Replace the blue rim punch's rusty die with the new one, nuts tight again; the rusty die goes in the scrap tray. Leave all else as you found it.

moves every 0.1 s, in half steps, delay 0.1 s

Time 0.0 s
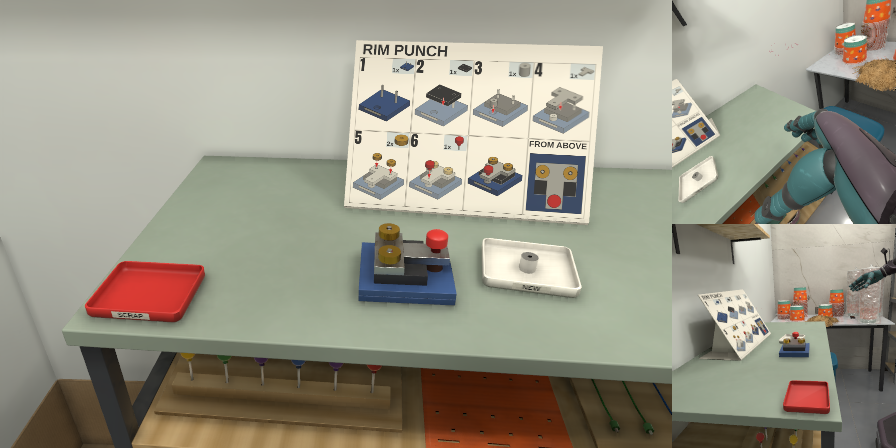C531 R614550310465561571590501543096t515488623i521606624m504606625r487607622l472604602e560456223

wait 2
R502504505496498498500
R500510515490496498500
R501518529485492495500
R497528542477488492500
R495534557473484488500
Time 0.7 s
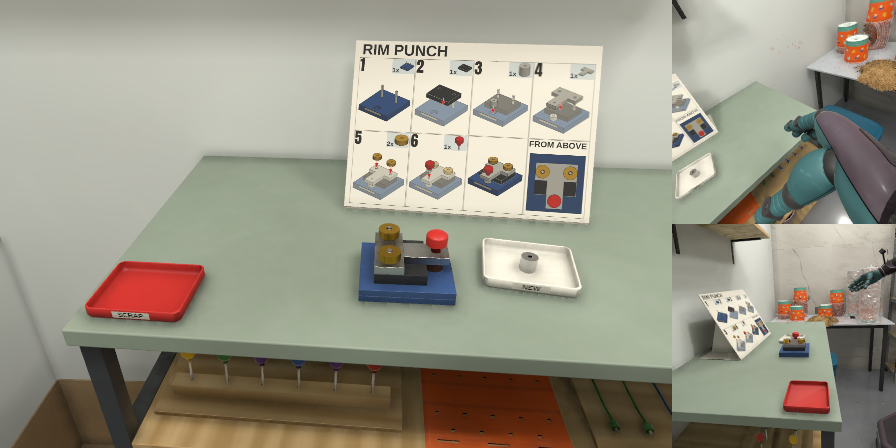C531 R614551312464566566589502546096t515488623i521606624m504606625r487607622l472604602e564455225

R490540572466482483500
R486542588464478478500
R476542603463476470500
R463540619463474464500
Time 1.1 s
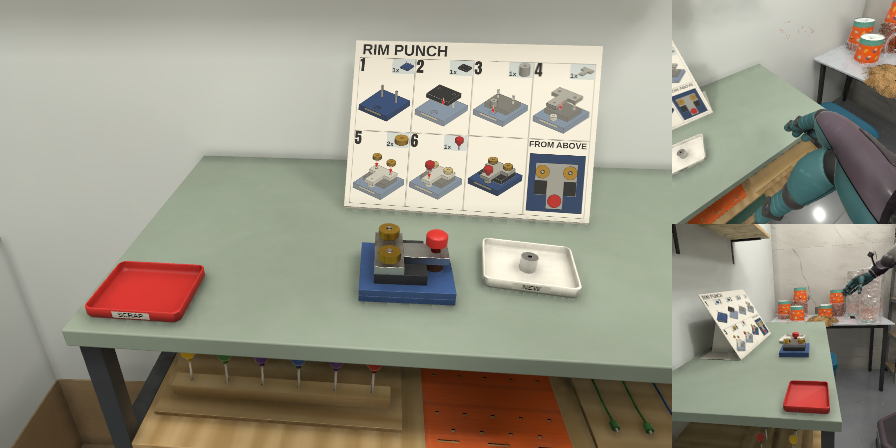C531 R612559323465580549584503554096t515488623i521606624m504606625r487607622l472604602e574455233

R445538635468474460500e554514600
R424532648472474455500e542522617
R401524655480476452500e527530628
R376516657487476451500
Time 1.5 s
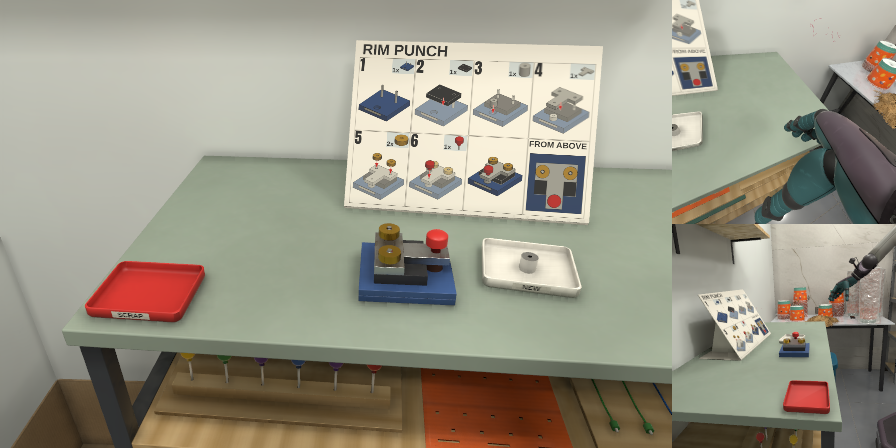C531 R604566344478593528575497566096t515488623i521606624m504606625r487607622l472604602e583458251

R351510655493478451500
R327504645501480452500e478556639
R308500628509484456500e460564635
R298496606513488460500e444570626
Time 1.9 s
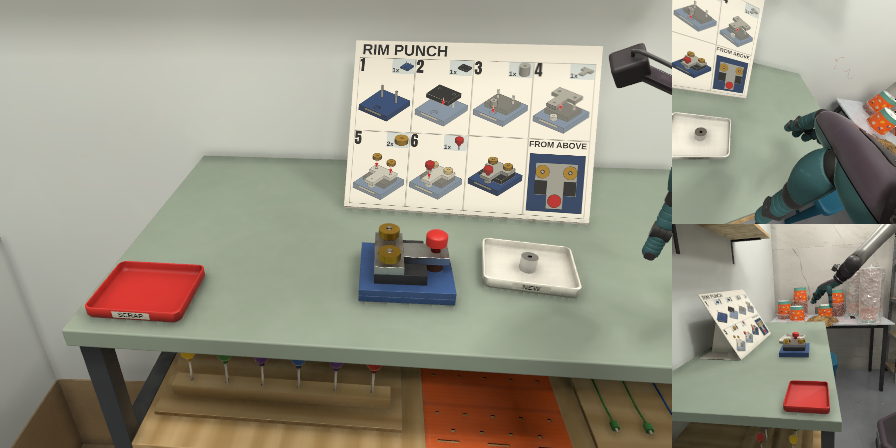C531 R582568369501597522563482575096t515488623i521606624m504606625r487607622l472604602e581466273

R294494582517492466500e430574615
R296494557520494469500e420576602
R306496535520498474500e413576588
R322496513520500480500e411574572
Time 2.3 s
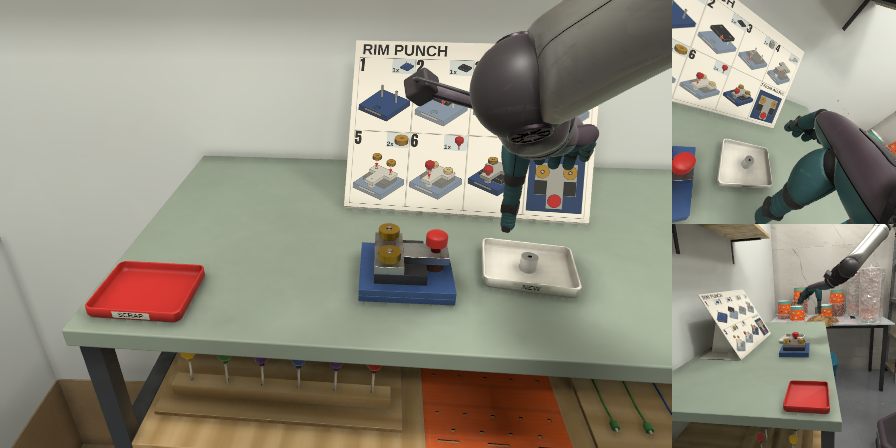C531 R549567383519593531554464576096t515488623i521606624m504606625r487607622l472604602e569478290

R341498498518504484500e416570557
R364500486516504488500e422564542
R389500480514504489500e433558534
R413500479510504491500e444546523
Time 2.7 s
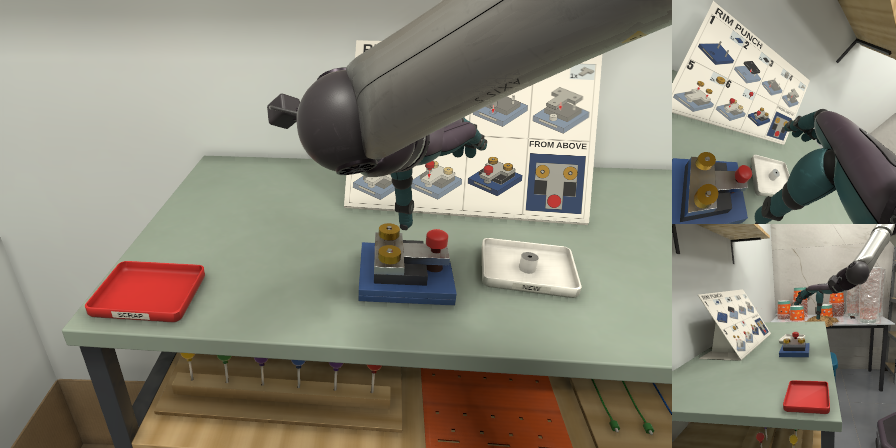C531 R524567384528588539551452571096t515488623i521606624m504606625r487607622l472604602e556488298

R438500482507504494500e459534515
R463500486e472522509
hold
hold
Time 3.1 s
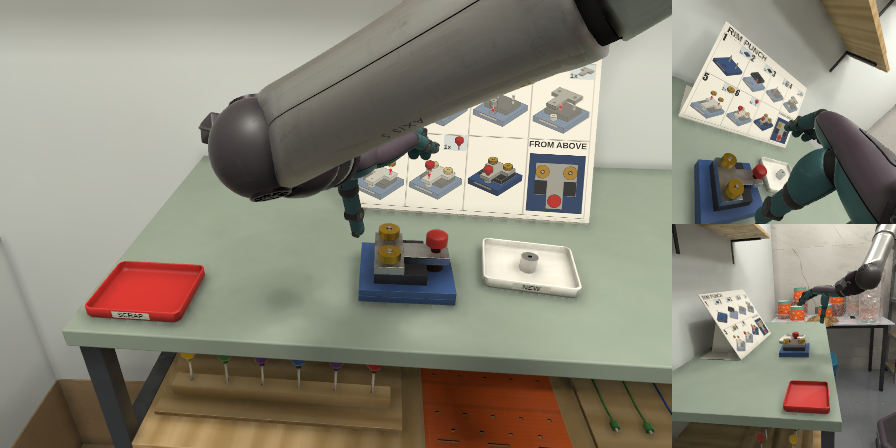C531 R514567382532585542551447568096t515488623i521606624m504606625r487607622l472604602e551492300

hold
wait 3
R504496495
hold
hold
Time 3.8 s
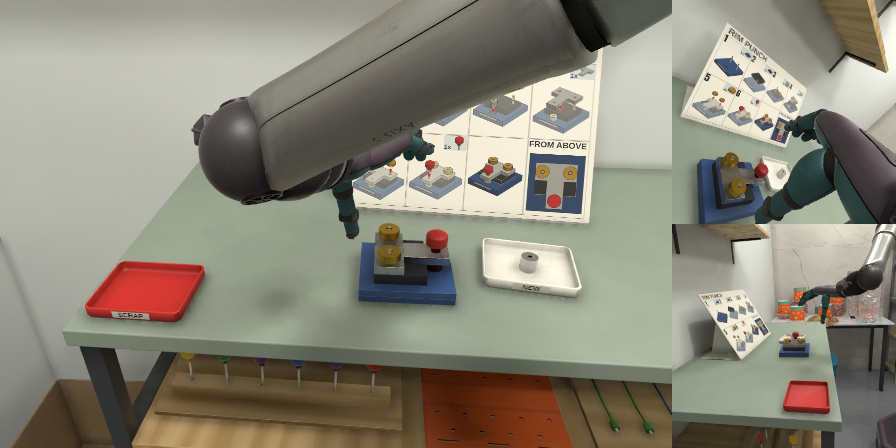C531 R514567381532585542551447568096t515488623i521606624m504606625r487607622l472604602e551492300

hold
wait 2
Ri501500500r500489501l500498501
Ri502500500m501500500r500458494l502476507
Ri502500500m502500500r502437467l506446496
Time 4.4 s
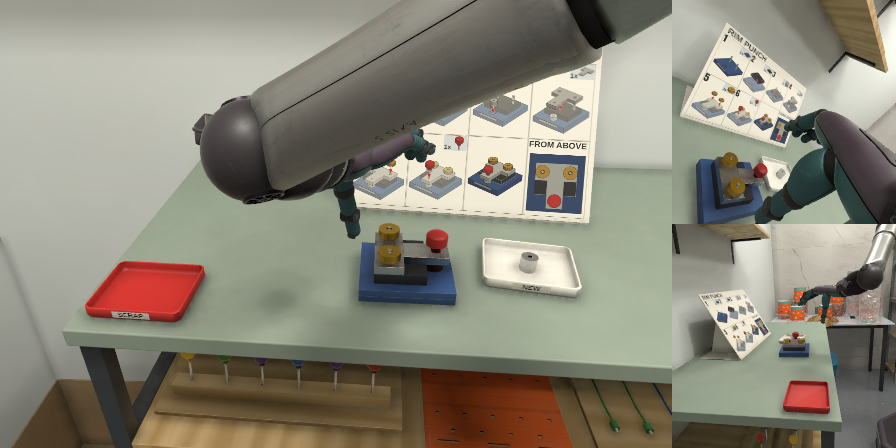C531 R514567381532585542551447568096t515488623i522605624m504606625r487590622l472598605e551492300

Rm502500500r503449448l507439468
Rr502477457l505461455
Rl501489465
Rl500501484
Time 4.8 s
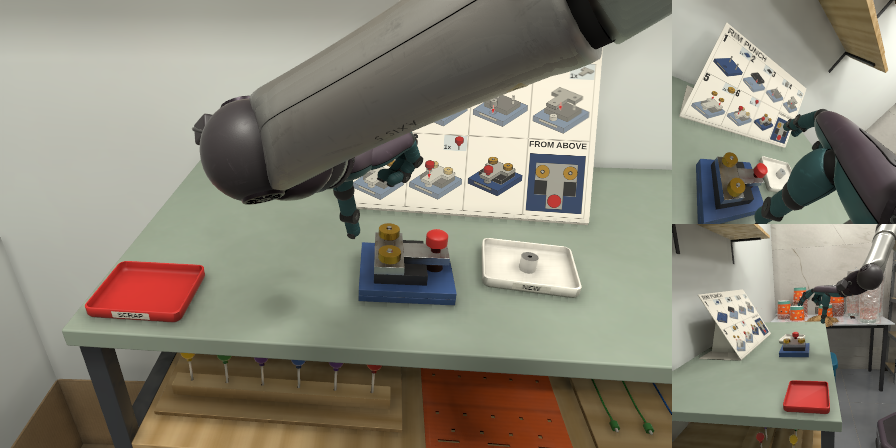C531 R514567381532585542551447568096t515488623i523606624m506606625r490540571l479538566e551492300

Rt500501500i501499500m500499500r500501495
R509506504494492504500t500512501i501485501m500488500l501501497
R520520513484478512500i500485501
R536538527468462519500t500514501i500487500m500488500
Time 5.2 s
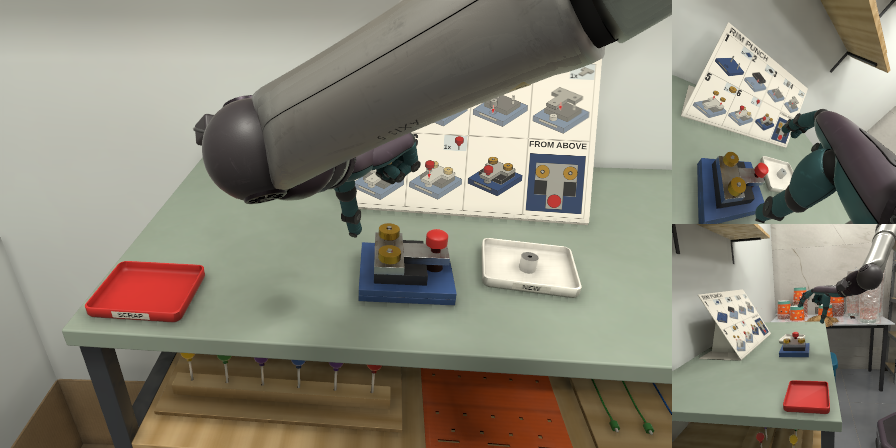C531 R514568382529587541549450572083t515497624i524593625m506597625r490540567l479539560e553491300

R549554537452448525500t500512500i500488500m500488500
R555564544441438524500t500513500i500488500m500488500
R556568546438434523500t500513500i500488500m500488500
R547568542445440520500t500512500i500488500m500488500
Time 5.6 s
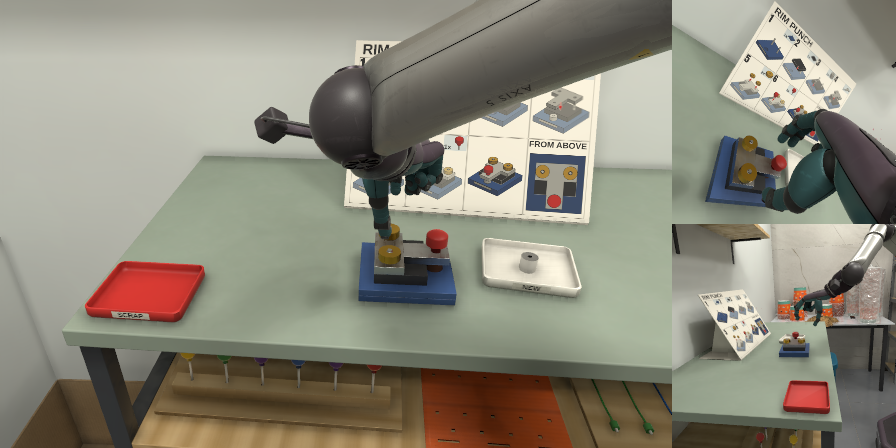C531 R522579388508598518528480594053t515512624i524579625m506583625r490541566l479540560e572491302

R536568533459454515500t500510500i500495500m500488500
R522556520476470509500t500508500i500495500m500495500
R511536509t500502500m500495500
Rt500499500i500499500m500499500
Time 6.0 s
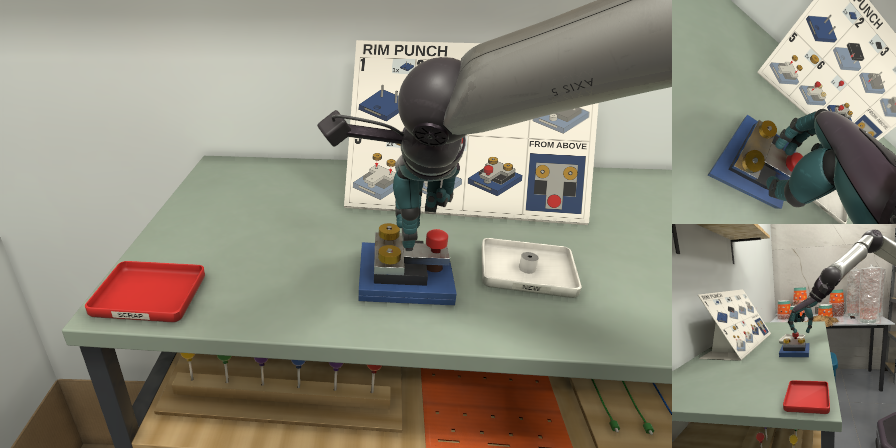C531 R526588392500600501509499600034t515522625i524571625m506572625r490541566l479540560e583499307

Rt501508498i499495499m500494498r500500498l500500499
Rt500502500i500499500m500499500r500500499
Rt501511498i499495499m500495499r500500498l500500499
R503504497t499497501i500502501m500501501r500500501l500499501
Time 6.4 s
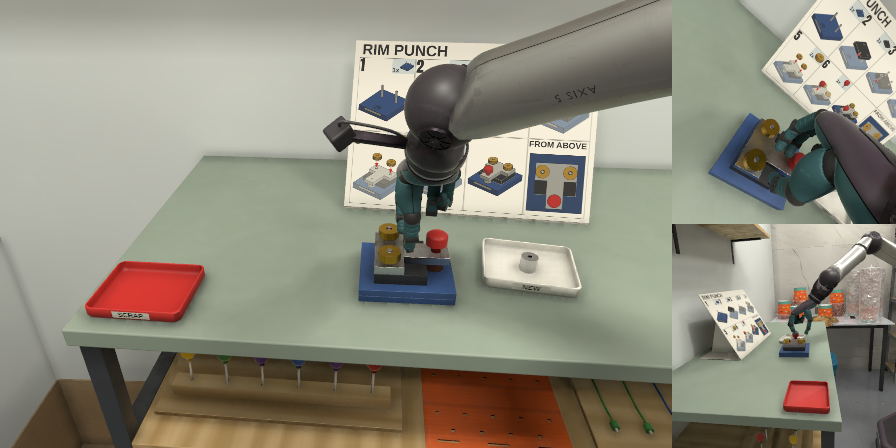C531 R526589392500600500508500600027t516527624i523568625m506569625r490540565l479540559e583499307

R503528497i500502500
R504550491t499495501m500503501
R502546477
R495528463
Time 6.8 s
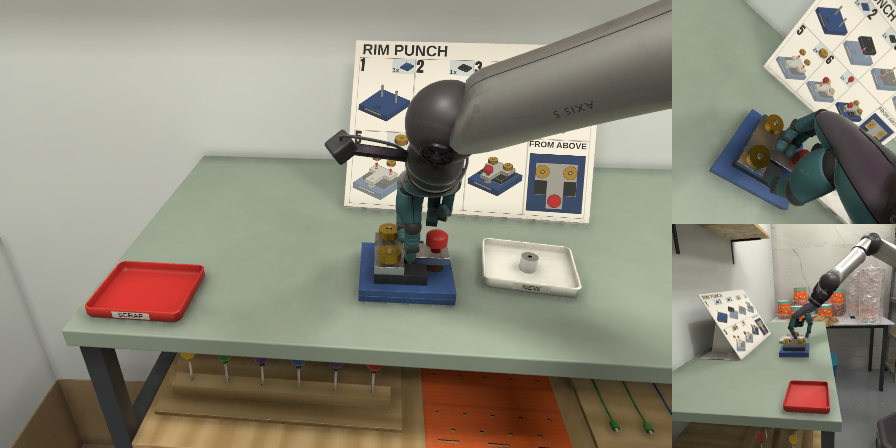C531 R526595391500600500508500600031t515524624i523570625m506570625r490540566l478539560e583501308

R473508471500500500500
R452500485
R431498498
R419498500i501496500
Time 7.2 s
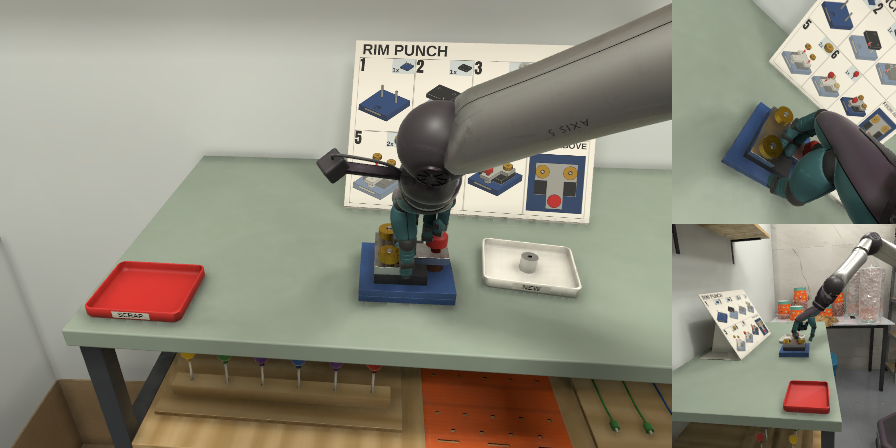C531 R522596389500600501509499600035t515524624i523577626m506570626r490540566l478539560e579501308

R438500512i501491500
R475500522i501492499m501495499
R541502520i500499500m501491498
R589500506m501495499
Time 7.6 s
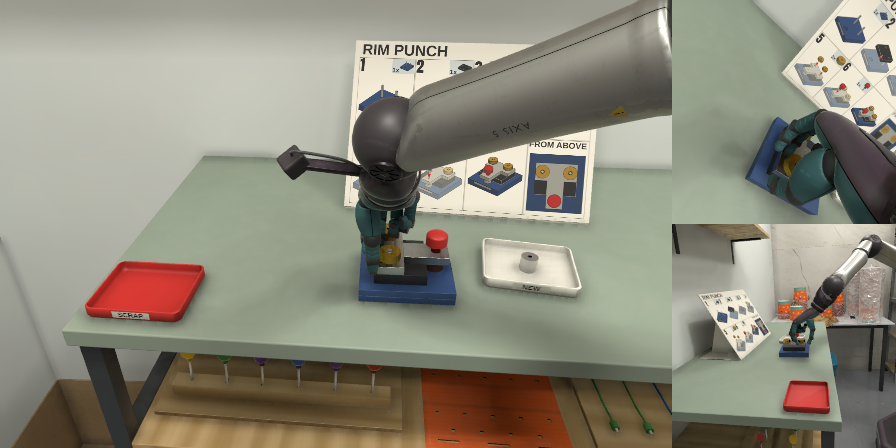C531 R515596391500600500508500600030t515524624i524568625m506569625r490540566l478539560e575505310

R586498479i500502500
R547498462i500502500m501500500
R491498470m500502500
R454498486
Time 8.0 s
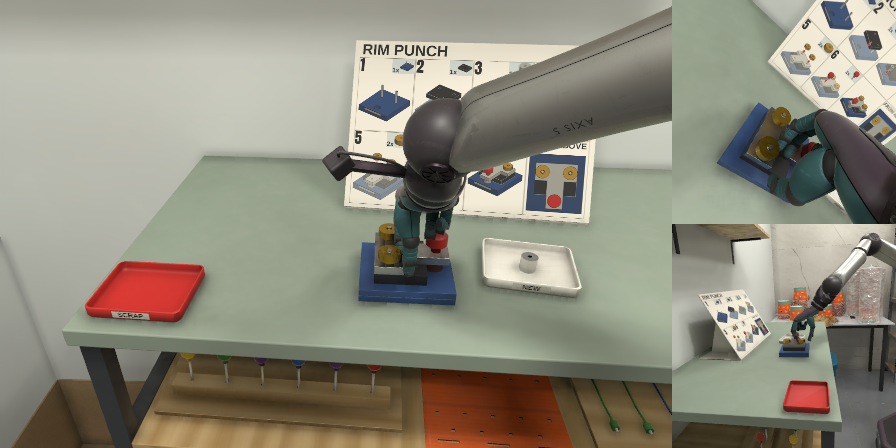C531 R525596388500600500508500600031t515524624i524572626m507568625r490540566l478539560e582500307

R429498497
R419498500i501496500
R440500513i501491499
R473500521i500492499
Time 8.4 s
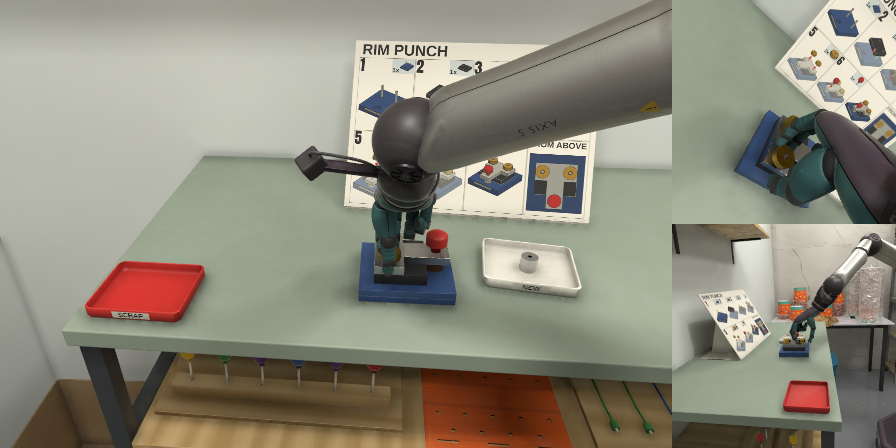C531 R516596389500600500509500600035t515524624i524571626m507577626r490540566l478539560e575503310

R541500520i500498500m500492499
R589498506i500501500m499496500
R585496481m499499500
R545498463
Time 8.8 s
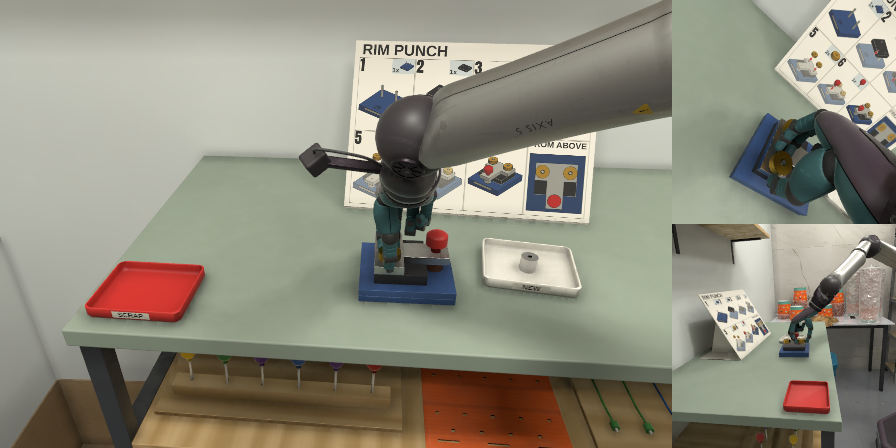C531 R524596391500600500508500600030t515524624i524569625m506568625r490540566l478539560e581502309

R490498469m500501500
R454498486
R430498495
R419500500i501495499m500501500
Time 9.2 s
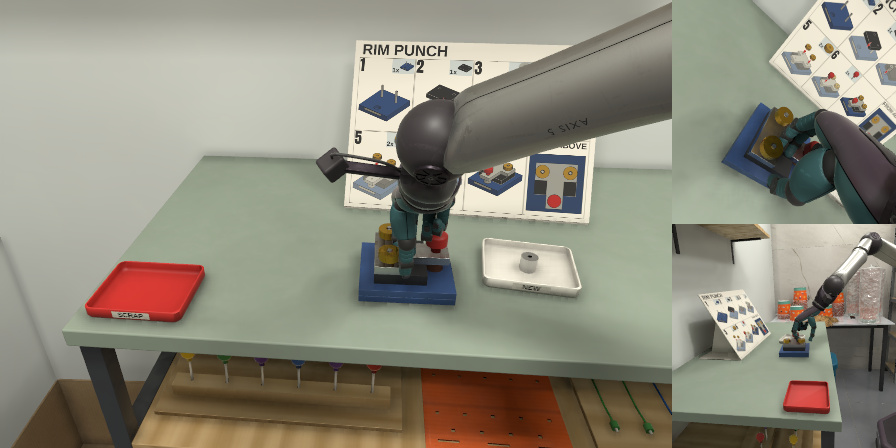C531 R522596389500600501509499600034t515524624i524577626m506569625r490540566l478539560e579501308

R441500511i500490499
R475500522i499492499
R539500520i500499500m501491498
R589498506m501495499
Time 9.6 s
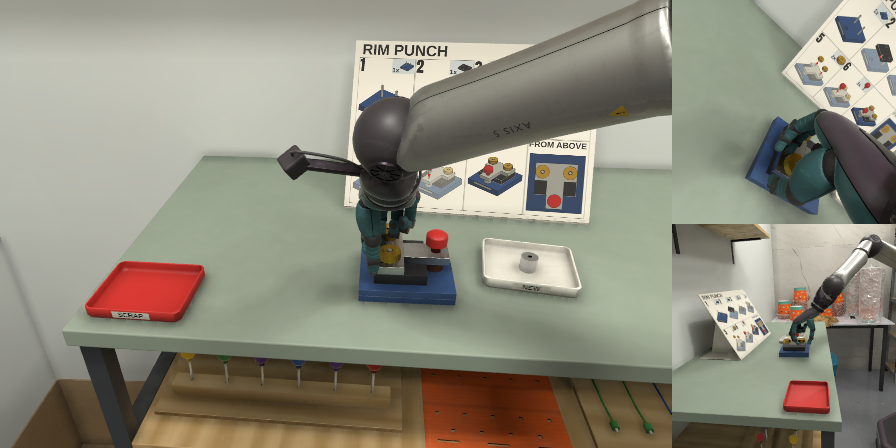C531 R515596391500600500508500600030t515524624i524568625m506570625r490540566l478539560e575504310

R585496481i500502500m500499500
R545496463
R490498469
R454500486m500501500
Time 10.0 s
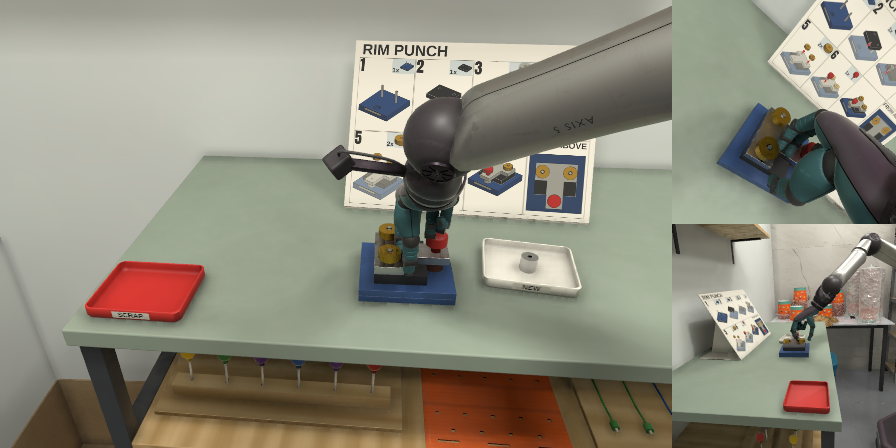C531 R525596388500600500508500600032t515524624i523572625m506569625r490540566l478539560e582500307

R429500497i500498500
R419500500i501495500
R438500512i501491499
R475500522i500492499
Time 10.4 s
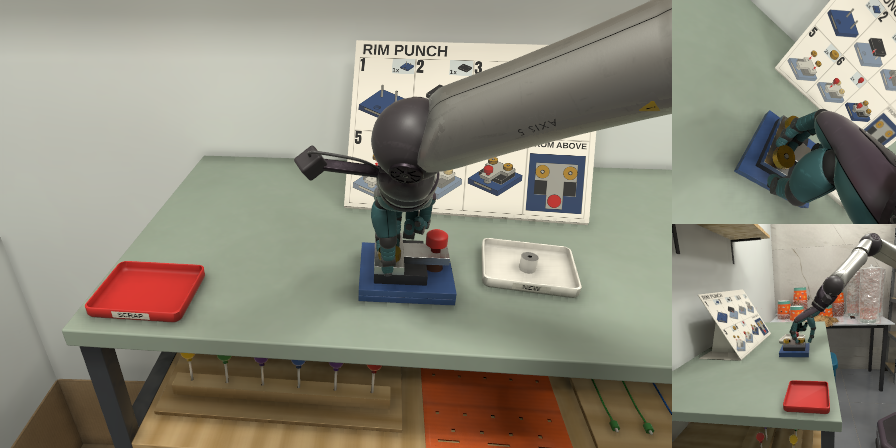C531 R515596389500600500508500600035t515524624i524570625m506577626r490540566l478539560e575503310

R541498520i500499500m501491499
R591498507i500501500
R585496481i500502500m500499500
R545498463m500501500
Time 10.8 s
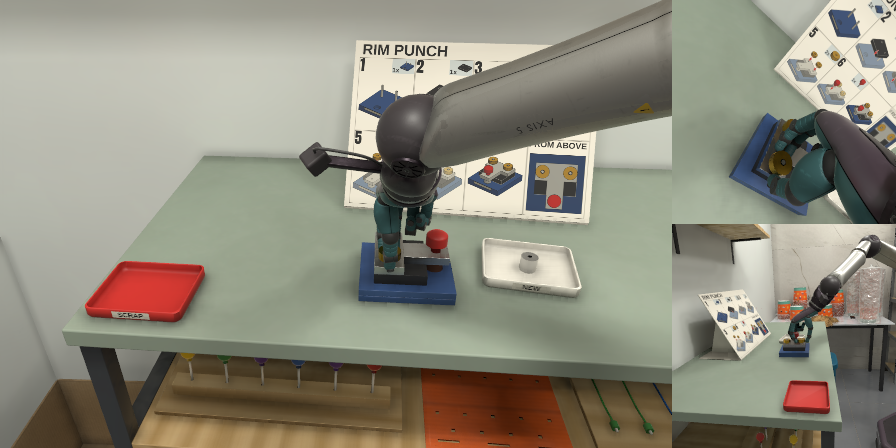C531 R524596391500600500508500600030t515524624i524569625m507568625r490540566l478539560e581502309

R490498469
R454500486m500501500
R430498495
R419498500i501495500
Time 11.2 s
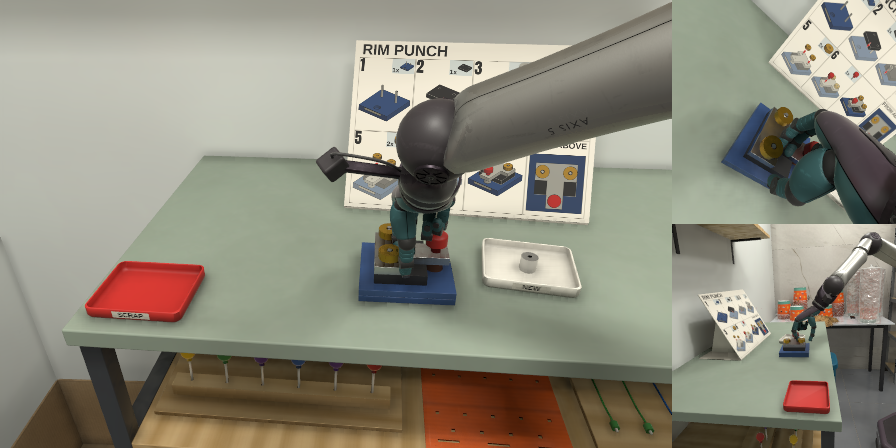C531 R522596389500600501509499600035t515524624i523577626m507570625r490540566l478539560e579501308

R439500510i501491499
R475500522i500492499
R541500520i500499500m500491498
R591498507
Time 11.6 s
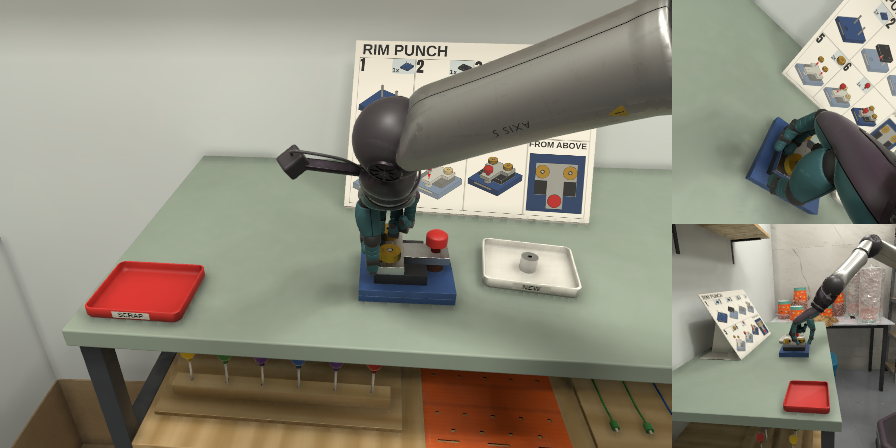C531 R515596391500600500508500600030t515524624i524568625m506570625r490540566l478539560e575504310

R585498481i500502500m500499500
R545496463m500501500
R490498469
R454498486
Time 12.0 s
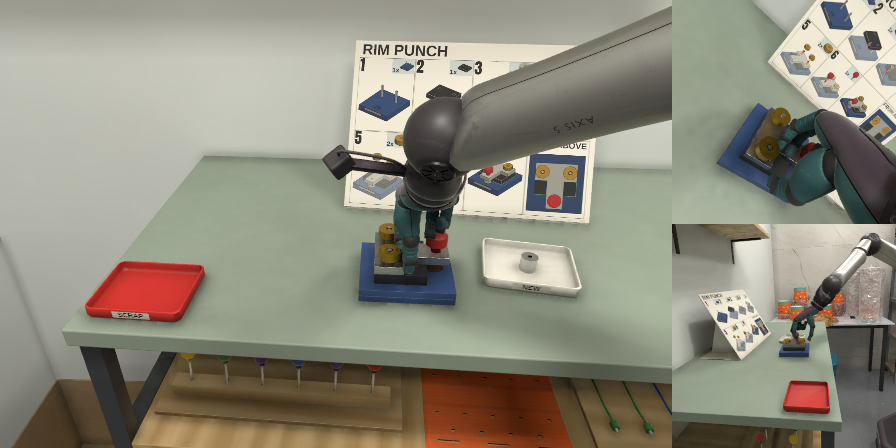C531 R525596388500600500508500600032t515524624i524572626m506570625r490540566l478539560e582500307

R430500495
R419498500i500495500
R441500511i500490499
R471500520i499492499m501494499
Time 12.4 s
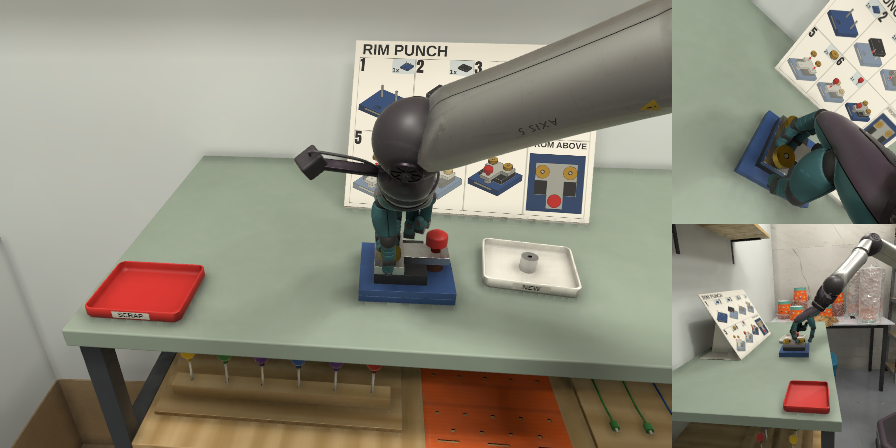C531 R516596389500600500508500600035t515524624i524570626m506577626r490540566l478539560e576503309

R515498520i500499500m500491499
R543496510
R541494501i500502500m500499500
Rm500501500
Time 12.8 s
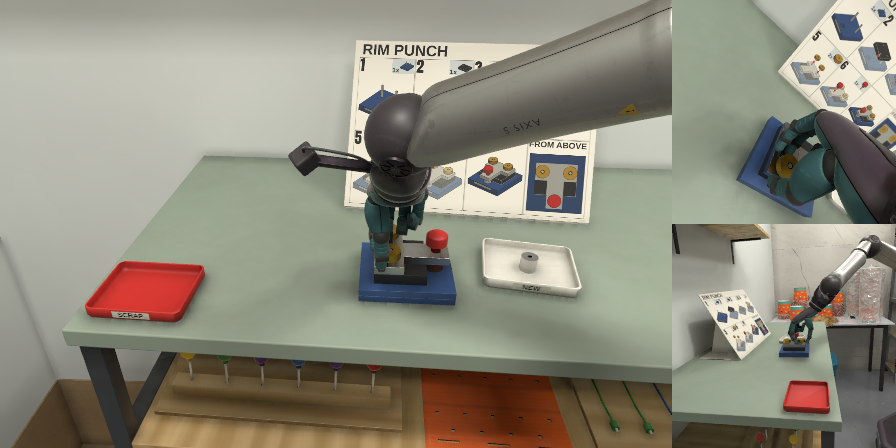C531 R519596392500600500508500600030t515524624i524569625m506569625r490540566l478539560e578504310

Ri500501500
hold
hold
R527500499
R545500496
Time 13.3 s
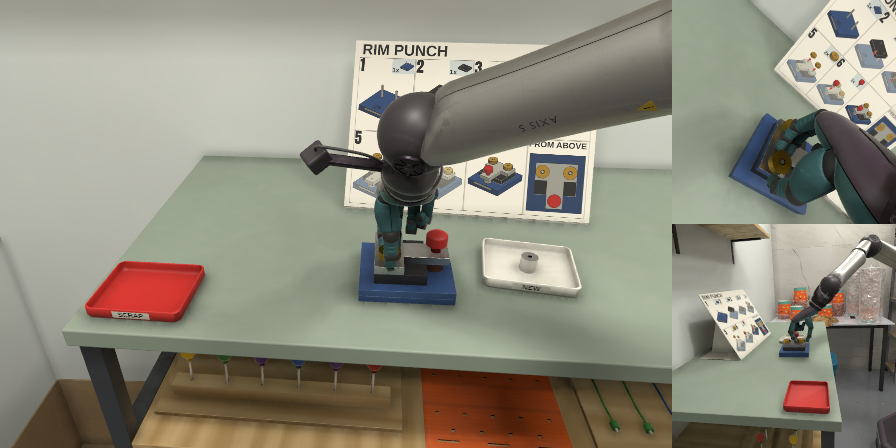C531 R520595391500600500508500600031t515524624i524570625m506570625r490540566l478539560e579503309

R546500479
R524500465
R485498469
R456498485
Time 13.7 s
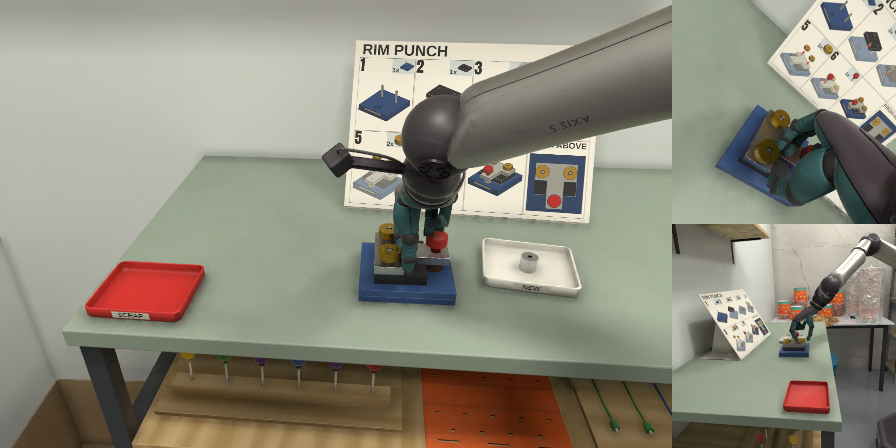C531 R525596389500600500508500600031t515524624i524570625m506570625r490540566l478539560e582500307

R432498496
R420500498i501495499
R437500509i501491499
R469500521i500492499m501494499
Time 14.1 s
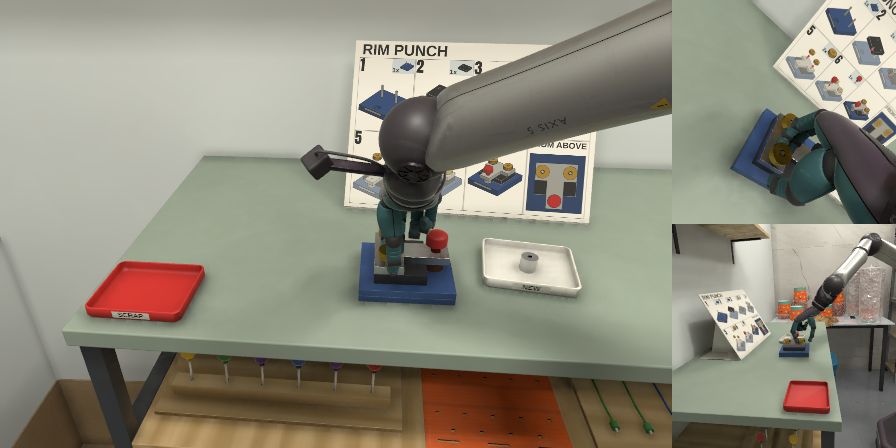C531 R517596389500600501509499600036t515524624i524572626m506577627r490540566l478539560e576503309

R534500522i500499500m501491498
R587498510i500501500
R589498482i500502500m500499500
R551496464m499501500
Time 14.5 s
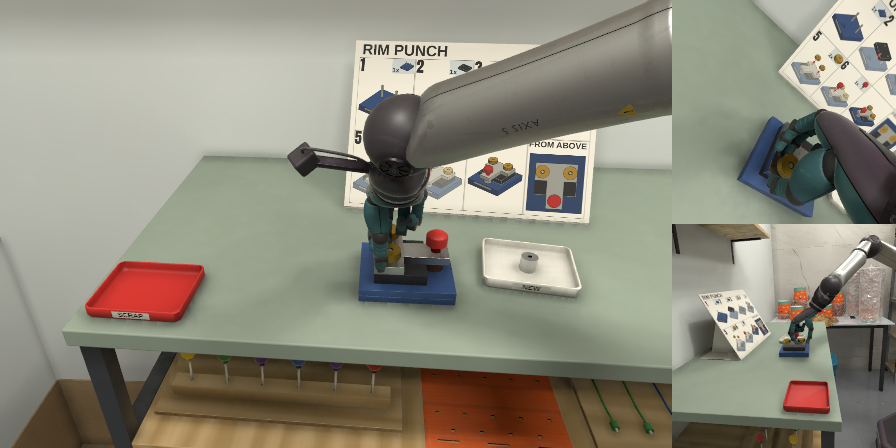C531 R521596392500600500508500600030t515524624i524569625m507569625r490540566l478539560e581502309

R495498467
R456498485m500501500
R432500496
R419498500i501495500
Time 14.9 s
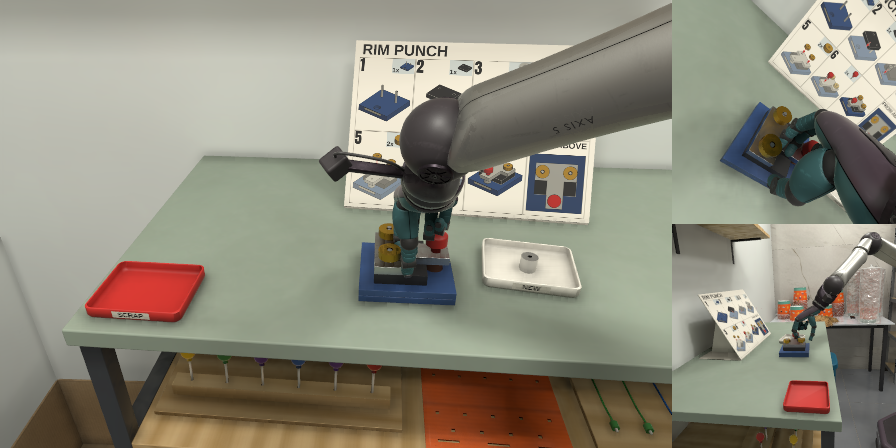C531 R523596388501600501509499600034t515524624i523576626m506570625r490540566l478539560e580501308

R437500509i501491499
R469500521i500492499
R534500522i500499500m500491498
R587498510m500496499
